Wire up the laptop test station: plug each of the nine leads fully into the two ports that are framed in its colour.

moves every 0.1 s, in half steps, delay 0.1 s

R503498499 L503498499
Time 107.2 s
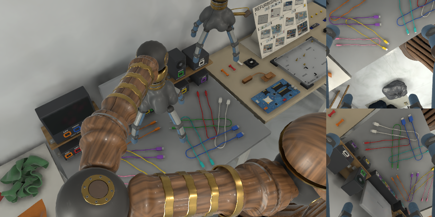C553 R542691475500600500428500430195t500390679i609500679m500609679r391500679e640634508 L486694388500600500572500570195t500610679i610500679m500390679r390500679e468606286

Ri503500499r497500499
Ri513500494r487500494
Ri523500489r477500489
Ri526500486r474500486
Ri521500486r479500486
Ri514500489r486500489
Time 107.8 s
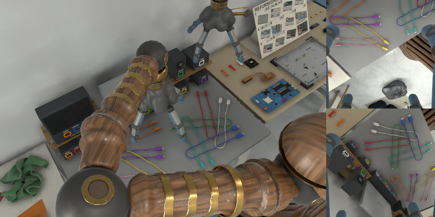C553 R542691475500600500428500430195t500390679i635500667m500609679r365500667e640634508 L486694388500600500572500570195t500610679i610500679m500390679r390500679e468606286

Ri509500492r491500492
hold
hold
B500502499
B498509497
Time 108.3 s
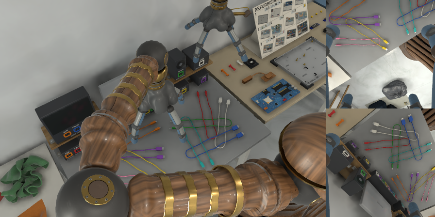C553 R542691475500600500428500430195t500390679i646500657m500609679r354500657e640634508 L486694388500600500572500570195t500610679i610500679m500390679r390500679e468606286

B496518495
B495527492
B493535490
B492542488
B491548486
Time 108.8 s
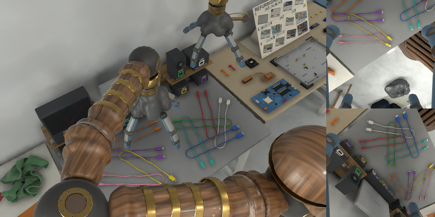C553 R538691466500600500426500432195t500390679i646500657m500609679r354500657e637634498 L480694381500600500574500568195t500610679i610500679m500390679r390500679e460606281

B490553485
B489557483
B489559482
B489561482
B489561483
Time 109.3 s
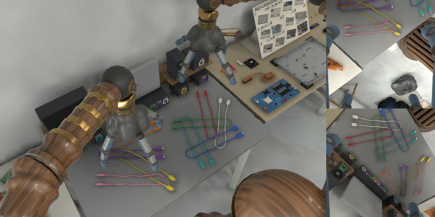C553 R527691446500600500422500437195t500390679i646500657m500609679r354500657e629634473 L464694364500600500578500563195t500610679i610500679m500390679r390500679e438606266

B489560483
B489557483
B490554484
B491549486
B491543487
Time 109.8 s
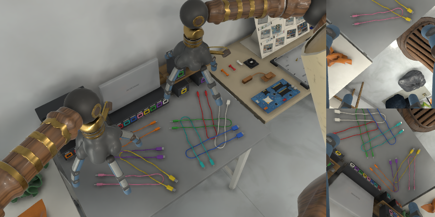C553 R515691425500600500418500442195t500390679i646500657m500609679r354500657e618634445 L446694348500600500582500558195t500610679i610500679m500390679r390500679e414606252

B493535489
B494528492
B496520494
B498511496
hold
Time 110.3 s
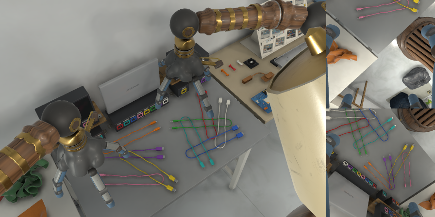C553 R508691416500600500416500445195t500390679i646500657m500609679r354500657e611634430 L437694341500600500584500555195t500610679i610500679m500390679r390500679e400606245

hold
hold
hold
hold
hold
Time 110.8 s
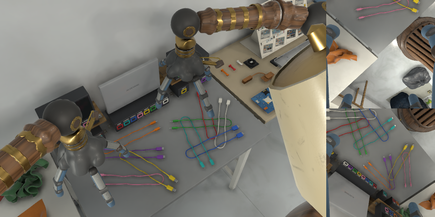C553 R509691416500600500416500445195t500390679i646500657m500609679r354500657e611634430 L437694341500600500584500555195t500610679i610500679m500390679r390500679e399606245

hold
hold
hold
R520510505500504500500t500502500m500499500 L502502505502508501500t500498500i498500500m500502500r502500500
R536524512500508500500t500508500m500493500 L500506511504518502500t500493500i493500500m500507500r507500500
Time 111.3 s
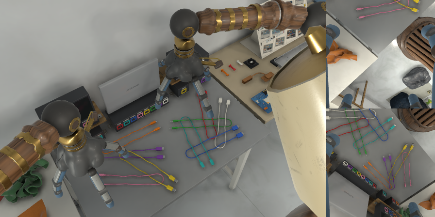C553 R509691416500600500416500446195t500390679i646500657m500609679r354500657e611634430 L436694341500600500584500554195t500610679i610500679m500390679r390500679e399606245

R553538519500514500500t500512500m500488500 L501508513506528501500t500488500i488500500m500512500r512500500
R566548523500522500500t500511500m500489500e564528494 L500506515508538501500t500489500i489500500m500511500r511500500
R577556528500526500500t500508500m500489500e577528489 L499506513509546504500t500492500i489500500m500511500r511500500
R586560532500526500500t500505500m500489500e586540484 L499506513511550505500t500495500i489500500m500511500r511500500
R591564532500524500500t500505500m500489500e586544479 L500508511513552506500t500495500i489500500m500511500r511500500
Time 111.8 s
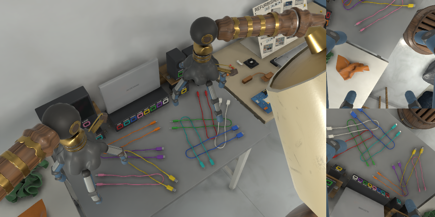C553 R525704423500600500407500462169t500406679i646500657m500594679r354500657e627640428 L435697345499600507598499522169t500595679i594500679m500406679r406500679e397613245

R588566533500524500500t500506500m500489500e586538475 L500508511512552508500t500494500i489500500m500511500r511500500
R588566533500526500500t500507500m500489500e579538470 L498508510511552509500t500493500i489500500m500511500r511500500e497520501
R586564532500526500500t500508500m500489500e574540467 L497508512509550509500t500492500i489500500m500511500r511500500e495528498
R577556528501524498500t500508500m500489500e562532469 L497506512511550509500t500491500i489500500m500511500r511500500e495530496
R566548523501520498500t500508500m500489500e552528473 L497508512510550511500t500491500i488500500m500512500r512500500
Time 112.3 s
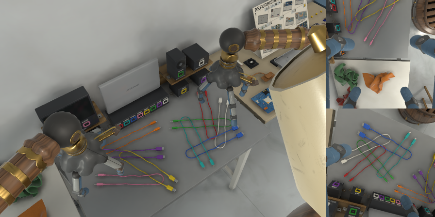C553 R550723433500600499401500486141t500416679i646500657m500577679r354500657e651651420 L435699349498598518596507472141t500584679i577500679m500423679r423500679e395620241

R549534518503514499500t500508500m500488500e536520479 L495506511511550514500t500491500i488500500m500512500r512500500
R534526511t500508500m500488500e524512487 L497508512511550514500t500491500i488500500m500512500r512500500
R518512504500502500500t500508500m500488500 L497510512510550516500t500491500i488500500m500512500r512500500
Rt500508500m500488500 L497510512509550515500t500489500i488500500m500512500r512500500
Rt500511500m500487500 L496508514510550516500t500488500i488500500m500513500r512500500e497516497
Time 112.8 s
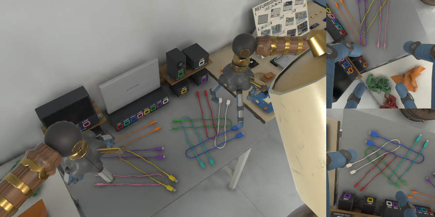C553 R560731437500600500400499495111t500429679i646500657m500559679r354500657e662656414 L433702354497596529569523431109t500570679i559500679m500441679r441500679e394627238

Rt500512500m500487498 L496508514510550518500t500488500i487500500m500513500r513500500
R501500498t500512500m500487493 L496508514509548519500t500487500i487500500m500513500r513500500
Rt500513500m500488489 L496510514511548520500t500487500i487500500m500513500r513500500
Rt500513500m500489487 L498510514510548522500t500487500i487500500m500513500r513500500e498512495
Rt500513494m500489490 L498510514510548522500t500487500i487500500m500513500r513500500e500508500
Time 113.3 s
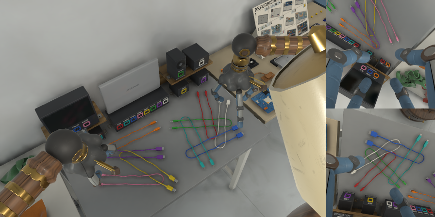C553 R559731437500600500400500495068t500450679i646500657m500537668r354500657e662656414 L432705359496592539519540410066t500547679i538500679m500462679r462500679e394632236

Rt500513489m500489495 L498508514510546522500t500487499i487500499m500514499r513500499e500510500
Rt500511487m500489498 L496508514509546524500t500487499i488500499m500512499r512500499e499508497
Rt500511489m500494499 L495510515508546526500t500487500i494500500m500507500r506500500e498504499
Rt500510494m500494499 L495510515510546526500t500489500i495500500m500504500r505500500e500504500
L497510516510544526500t500498499i494500498m500506498r506500498
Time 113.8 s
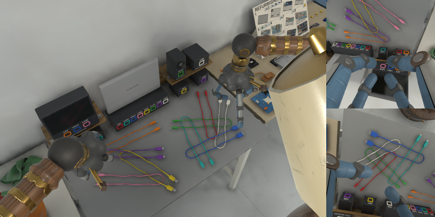C553 R559731437500600500400500495038t500467664i646500657m500525663r354500657e662656414 L431708364495588548473545415033t500529679i525500679m500476679r475500679e394633235

Rt500505499m500497500 L497510516509544528500t500487493i477500488m500522488r523500488
Rt500504500 L495510515508544530500t500496500i499500500m500499500r501500500
Rt500504500 L495510515508544530500t500491496i489500494m500511494r511500494
Rt500502500 L496510514508542530500t500485492i480499486m500521486r520499486e500494504
Rt500503498i498500502m500494497r502500502 L498510514508542530500t500503501i505500502m500496502r495500502e500492509
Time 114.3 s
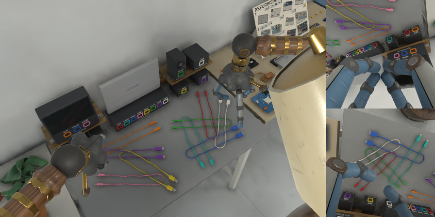C553 R559731437500600500400500495026t500476663i646500657m500522663r354500657e662656414 L429711370494582557429537440010t500518675i512500674m500488674r488500674e393633235

Rt500502500i500500501m500499500r500500501 L498510514509540533500t500507506i513499507m500488506r487499507e499492506
Rt500503499i499500501m500496498r501500501 L495510515509540535500e500494511
Rt500501501i501500499m500503501r499500499 L497510516509540535500e499494513
L497510516509538535500e499494513
Ri501500499r499500499 L496510514508538536500e500496515
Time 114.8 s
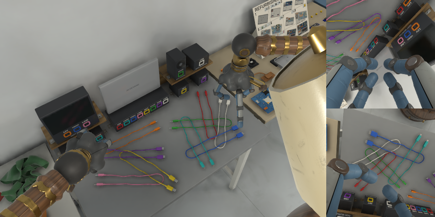C553 R559731437500600500400500495022t500478663i646500658m500520662r354500658e662656414 L428714375493574567403509479024t500522679i522500679m500478679r478500679e394630237

L496508514508538536500
L496508514508536536500
L498510514507536538500
L497510516508536541500
L496510514508534541500
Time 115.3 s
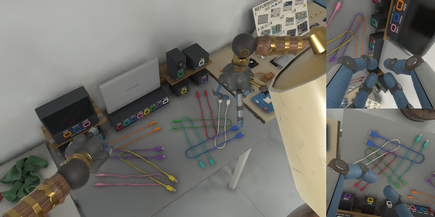C553 R559731437500600500400500495023t500478663i646500657m500521663r354500657e662656414 L426717381492567574405472515024t500522679i522500679m500478679r478500679e393629240

L496510514509532539500
L496508514508532541500
L497508512507532543500
L499508513507530543500
L499508513507530543500
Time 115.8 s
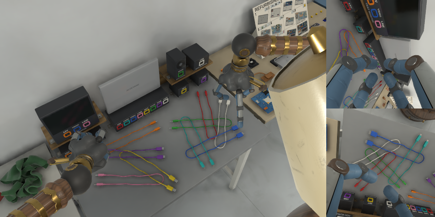C553 R559731437500600500400500495023t500478663i646500657m500521663r354500657e662656414 L425719385491559580429440536024t500522679i522500679m500478679r478500679e393631243

L497508512507530543500
L495508511508528545500
L497510512508526545500
L498508514508526545500
L495510515506524545500
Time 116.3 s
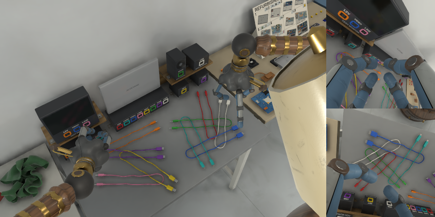C553 R559731437500600500400500495023t500478663i646500657m500521663r354500657e662656414 L424722389491550586473415546024t500522679i522500679m500478679r478500679e392634246

L495510515505520542500
L498510514506518536500
L497510516504512526500
L495510515502506516500
L498506510
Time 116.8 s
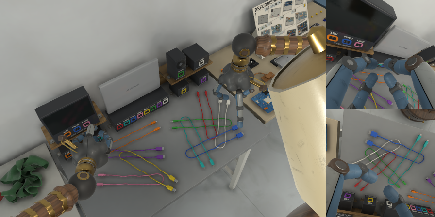C553 R559731437500600500400500495023t500478663i646500657m500521663r354500657e662656414 L423725394490543590510411544024t500522679i522500679m500478679r478500679e392637251

hold
L501498498500500500500
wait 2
R501498498
L499496497
R502496496 L500496496
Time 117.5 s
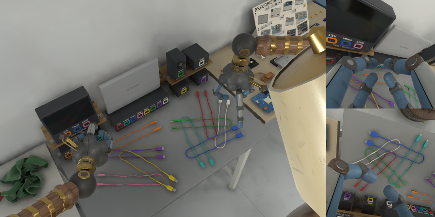C553 R559731437500600500400500495023t500478663i646500657m500521663r354500657e662656414 L423725395490543590512411544024t500522679i522500679m500478679r478500679e392638253

hold
hold
hold
R501500498
R501508498e494514504 L501508498e499516502
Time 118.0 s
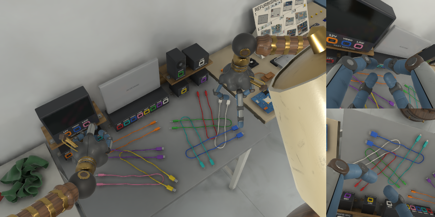C553 R560730436500600500400500495023t500478663i646500657m500521663r354500657e662656414 L422725395490543590512411544024t500522679i522500679m500478679r478500679e392638253

R501524498e494530504 L501524498e499532502
R501538498e494542504 L501538498e499544502
R501548498e494548504 L501546498e500550504
R501552498e495552502 L501552498e500554504
R501548498e495550502 L501550498e500552504
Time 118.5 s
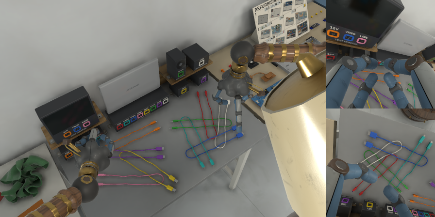C553 R560740436500600500400500495023t500478663i646500657m500521663r354500657e662664414 L422735395490543590512411544024t500522679i522500679m500478679r478500679e392646253

R501538498e495544502 L501540498e500544504
R501524498e494532504 L502524496e501528503
L502508496e501514503
R502500496 Le500504504
hold
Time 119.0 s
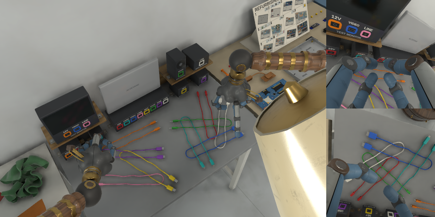C553 R560748437500600500400500495023t500478663i646500657m500521663r354500657e662674414 L422742395490543590512411544024t500522679i522500679m500478679r478500679e392656252

hold
hold
R499498513498494499500 L505490504502500495500
R497498527496486500500t500501500m500499500 L511478509508500488500
R494510543492476499500 L516468514512500479500
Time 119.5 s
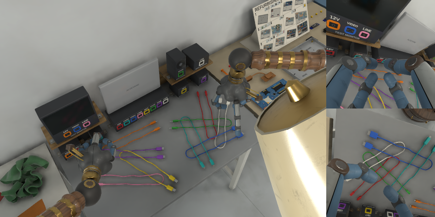C553 R559748439500600498400500491023t500478663i646500657m500521663r354500657e661674415 L423741396491542590509410542024t500522679i522500679m500478679r478500679e392656252

R492526558488468497500 L520460518512500473500
R490542570486466496500 L522452523514500469500
R488554580489464495500 L527446528516500465500
R486564579489464495500e420522532 L526450525515502467500
R484568574489466495500e414524529 L521456521513502471500
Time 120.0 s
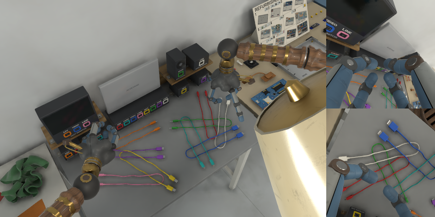C553 R556761459506599485410500457022t500479663i646500657m500521662r354500657e644679422 L430727404502530595480407530024t500522679i522500679m500478679r478500679e391669246

R484570565494474495500e417528524 L516466514509502480500
R485568553500484496500e429530516 L513474510508502488500
R488556536e448528509 L509484504
R493540521503498499500e465522504
R497520507 L502498496500500500500
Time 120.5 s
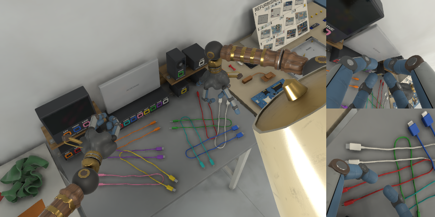C553 R552777472512598482416500445022t500479663i646500657m500521662r354500657e628686426 L433721406506525597470408525024t500522679i522500679m500478679r478500679e392675245

hold
hold
hold
R501518498502500501500
R501538498
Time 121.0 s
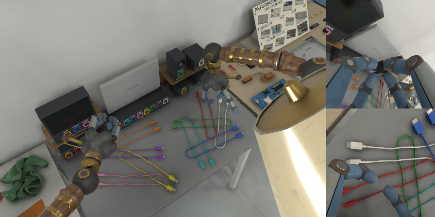C553 R552778473512598483416500445022t500479663i646500657m500521662r354500657e628686426 L433722406506525597470408526024t500522679i522500679m500478679r478500679e392674245

R501542498
R498536499
R499526497
R502516496
R504508495
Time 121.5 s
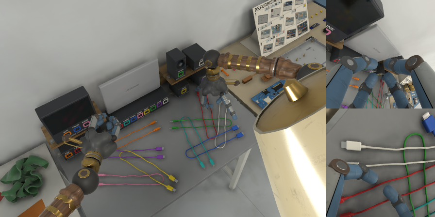C553 R552788473512598483416500445022t500479663i646500657m500521662r353500656e626692425 L433722406506525597470408526024t500522679i522500679m500478679r478500679e392674245

R507502490r502500502
R509500475e507498499
R508500462e515498496
R510500458r504500504e518502495
R511500457r504500504e518504495
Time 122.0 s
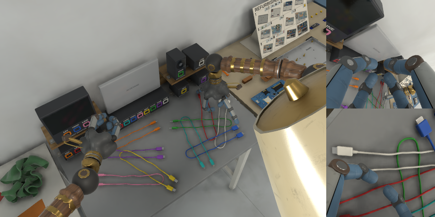C553 R554789467511598484416501445022t500479663i646500657m500521662r352500655e630692424 L433722406506525597470408526024t500522679i522500679m500478679r478500679e392674245

R511498457r505501505
R508500458r504501504
R508502458r505501505
R511502457
R511500457
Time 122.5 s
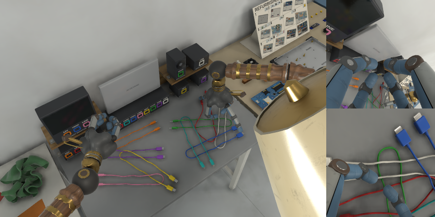C553 R556789456511598485416501445022t500479663i646500657m500521662r353500656e638693422 L433722406506525597470408526024t500522679i522500679m500478679r478500679e392675245

R511500457e511500496
R508500458r504500503
R509500460
R505500474
R501494492
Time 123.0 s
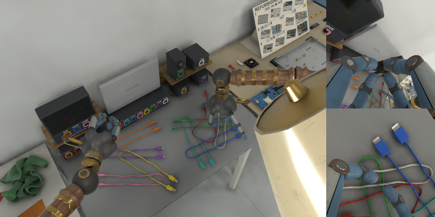C553 R558789445511598484416501445022t500479663i646500657m500521662r355500658e645693419 L433722406506525597470408526024t500522679i522500679m500478679r478500679e392675245

R498474505r503500503
R492456512r503500503
R492450512500502500500r499500499
R493454510500508500500r497500497e491476509
R490460517504522502500
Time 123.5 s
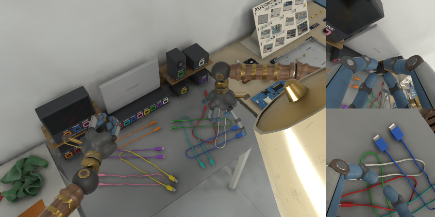C553 R557780447511598483416500446022t500479663i646500657m500521662r357500660e644690420 L433722406506525597470408526024t500522679i522500679m500478679r478500679e392675245

R483466523505534504500
R480472530507544503500
R475478535509548504500
R473484536510550502500e481498507
R472488538510550502500e476498509
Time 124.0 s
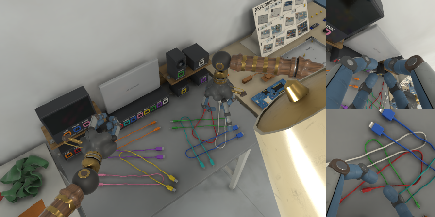C553 R551772455503599487402500482022t500479663i646500657m500521662r354500657e644688421 L433722406506525597470408526024t500522679i522500679m500478679r478500679e392675245

R470494541510550502500e474500510
R473500540509550500500e469506510
R471502540510550498500e465506510
R473506536512548499500
R476512533510544498500
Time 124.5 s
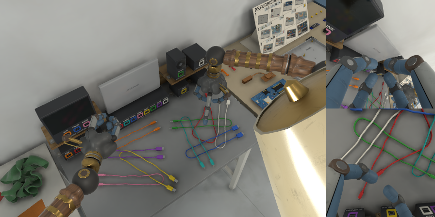C553 R542772467499600495405500531022t500479663i646500657m500521662r354500657e637688423 L433722406506525597470408526024t500522679i522500679m500478679r478500679e392674245

R481516527508538497500
R485522519505524498500
R492528514504510500500
R495518506502502501500
hold
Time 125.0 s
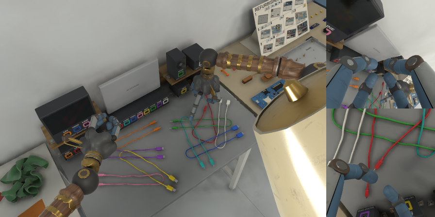C553 R538778474500600500415500553022t500479663i646500657m500521662r354500657e629692425 L433722406506525597470408526024t500522679i522500679m500478679r478500679e392674245

hold
hold
R505508498500488500500
R509520495500478500500e498504499
R511524494500474500500e501504498
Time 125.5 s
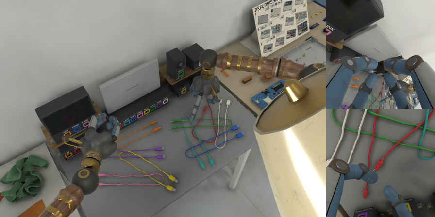C553 R538780474500600500412500548022t500479663i646500657m500521662r354500657e629692424 L433722406506525597470408526024t500522679i522500679m500478679r478500679e392674245

R511522496502476501500
R506538496500486500500
R503552497500496500500
R502550496
R502538496
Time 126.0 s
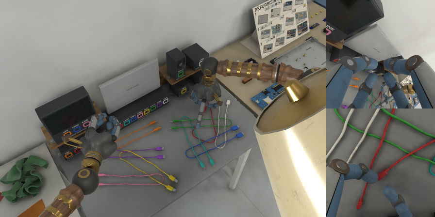C553 R540792473500600500406500535022t500479663i646500657m500521662r354500657e629698423 L433722406506525597470408526024t500522679i522500679m500478679r478500679e392674245

R503524499e487510501
R503514499
R501504498
hold
Rt500502501m500498501
R501504498t500504501m500496501
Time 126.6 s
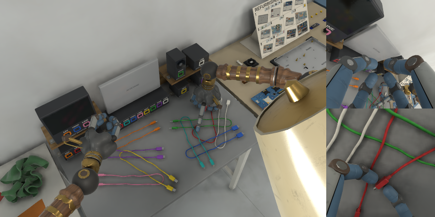C553 R540796473500600500406500535020t500480662i646500657m500520662r354500657e628699423 L433722406506525597470408526024t500522679i522500679m500478679r478500679e392675245

Rm500496501
Rt500505500m500495500
Rt500498500m500495500
Rm500495500
Rt500497501m500496501
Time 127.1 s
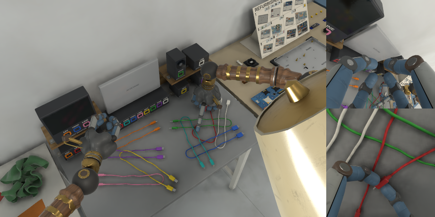C553 R540796473500600501406500535010t500484662i646500657m500513662r354500657e628699422 L433722406506525597470408526024t500522679i522500679m500478679r478500679e392675245

Rt500500501m500501500
Rt500503500i497500503m500498498r503500503
Rt500505498i493500506m500494495r506500505
Rt500505498i492500506m500492495r508500506
Rt500504498i492500506r508500506
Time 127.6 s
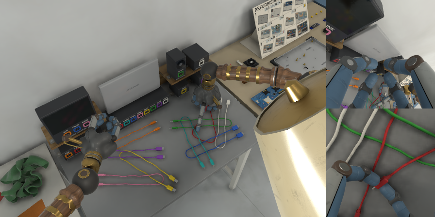C553 R540796473500600500406500535006t500485661i641500662m500511661r360500662e628700422 L433722406506525597470408526024t500522679i522500679m500478679r478500679e392675245

Ri492500506r508500506
Ri492500506r508500506
hold
Rt500505497i492500506r508500505
hold
R501498498r508500505
R501490498
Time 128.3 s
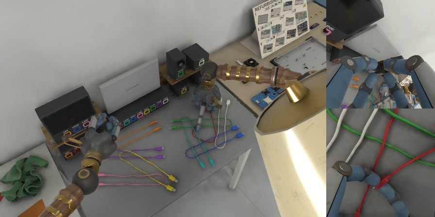C553 R540796473500600500406500535006t500485661i638500664m500511661r364500665e628699423 L433722406506525597470408526024t500522679i522500679m500478679r478500679e392675245

R501482498i492500505r508500505
R501476498i492500505r508500505
R501468498i492500505r508500504
R501460498i492500505r507500504
R501456498i491500505r506500503e497478507
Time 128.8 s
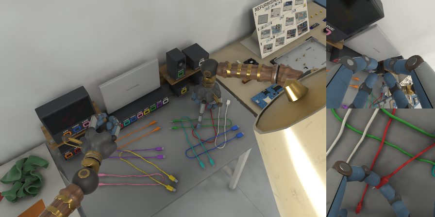C553 R540791473500600500406500535006t500485661i627500671m500511661r375500672e630697423 L433722406506525597470408526024t500522679i522500679m500478679r478500679e392674245

R501456498e499472508
R501464498r505500503
R501474498i497500501
R501486498
Ri497500501r502500501
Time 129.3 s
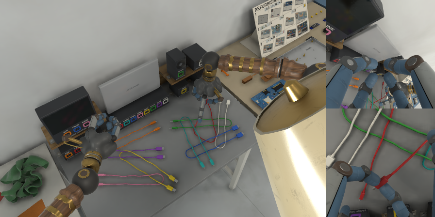C553 R540781473500600501406500535006t500485661i618500676m500511661r382500676e631691424 L433722406506525597470408526024t500522679i522500679m500478679r478500679e392675245

hold
hold
R501478498t500507495i501500499m500488491r499500499
R501454498t500510493m500485488r499500500
R500430496500498500500i501500500
R497412492m500485488r501500500e500454509
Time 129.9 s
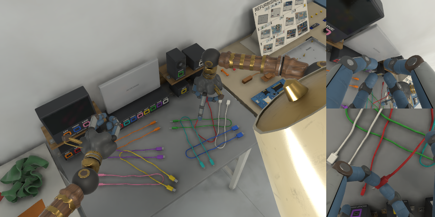C553 R540774473500600500406500535005t500486661i616500676m500510661r383500676e633687425 L433722406506525597470408526024t500522679i522500679m500478679r478500679e392675245

R492396488500496500500i499500501e498444510
R488386483500492500500r501500500e493442510
R485384480500488500500e491440509
R482386477498484504500e492444507
R479388473500482509500
